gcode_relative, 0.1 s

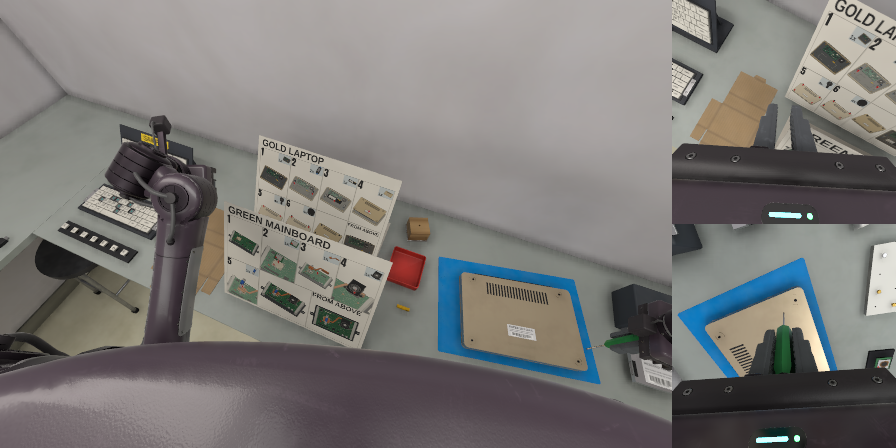R 280 -596 158, 0 0 -100, -92 39 0, 18. L 494 329 330, 56 6 -83, 10 -99 0, 14. Base. Camera 122 4 813, 52 5 -85, 9 -100 0

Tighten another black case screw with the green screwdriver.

T1 G91 G1 X8.3 Y-0.6 Z0.1 A-0.4 B0.0 C7.4 S0.1
